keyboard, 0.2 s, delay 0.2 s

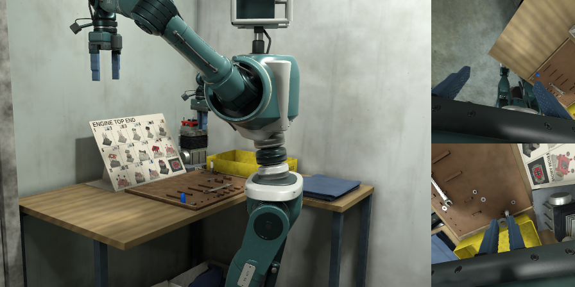R -53 283 1965, 0 100 0, -65 0 76, 16. L -312 47 1325, 0 100 0, 24 0 97, 110. Base. Camera 1330, 0 18 98, 100 -2 0

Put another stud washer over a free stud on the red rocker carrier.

R> a10 r10 w24 x8
